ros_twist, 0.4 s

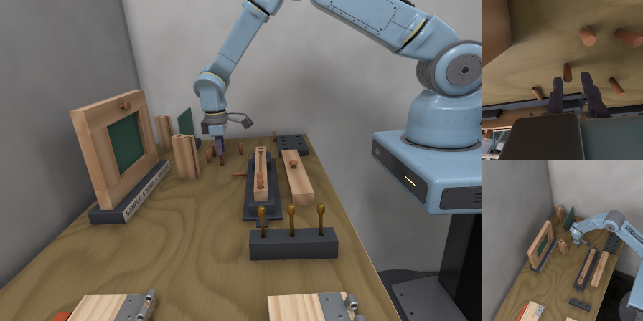R 626 -73 50, 0 0 -100, 0 -100 0, 26. Base. Camera 487 703 328, 10 -92 -37, -99 -7 -9

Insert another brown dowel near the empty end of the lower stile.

twist: {linear: {x: 0.000, y: -0.004, z: -0.020}, angular: {x: 0.00, y: 0.00, z: 0.00}}
gripper: {position: 0.026}
cmd_vel: {linear: {x: 0.000, y: 0.000}, angular: {z: 0.000}}
